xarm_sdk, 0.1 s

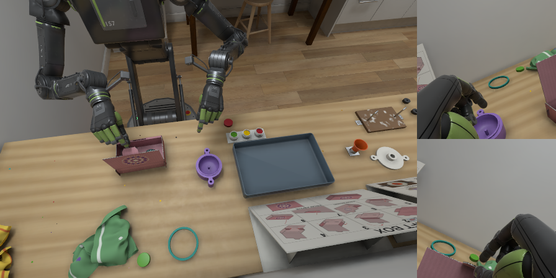R 547 -2 183, 54 34 -77, 81 4 59, 0, tips 15 37 124, 16 57 125, 7 44 74, -10 41 66, -21 39 59. L 476 231 142, 34 -39 -85, -92 5 -39, 40, tips 15 -9 124, 14 -85 125, 6 -44 74, -10 -40 66, -21 -39 60. Base. Camera 903 205 749, -51 7 -86, 14 99 0
right.set_servo_cartesian([547.4, -1.6, 182.6, 142.6, -14.6, 103.8])
right.set_gripper_position(0)
right.move_thumb(15.3, 36.5, 123.7)
right.move_index(16.3, 57.4, 124.7)
right.move_middle(6.5, 43.9, 74.3)
right.move_ring(-9.9, 40.6, 65.5)
right.move_little(-21.5, 39.4, 59.4)
left.set_servo_cartesian([475.8, 230.7, 142.4, -155.4, -20.1, -101.9])
left.set_gripper_position(356)
left.move_thumb(15.1, -8.9, 124.4)
left.move_index(14.5, -84.8, 125.3)
left.move_middle(6.1, -43.5, 74.2)
left.move_ring(-9.6, -40.2, 65.6)
left.move_little(-21.0, -38.8, 59.7)
base.move(0.0, 0.0, 0.0)

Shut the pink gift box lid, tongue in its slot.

right.set_servo_cartesian([551.3, -1.4, 184.2, 152.7, -15.9, 101.1])
right.move_thumb(16.0, 38.3, 123.0)
right.move_index(15.9, 55.5, 124.1)
right.move_middle(6.5, 43.5, 73.9)
right.move_ring(-9.9, 40.6, 65.4)
right.move_little(-21.3, 39.4, 59.1)
left.set_servo_cartesian([476.1, 230.8, 142.1, -155.4, -20.1, -101.9])
left.set_gripper_position(355)
left.move_thumb(15.1, -9.0, 124.4)
left.move_index(14.5, -85.5, 125.3)
left.move_middle(6.1, -43.5, 74.3)
left.move_ring(-9.7, -40.2, 65.2)
left.move_little(-20.8, -38.8, 59.7)
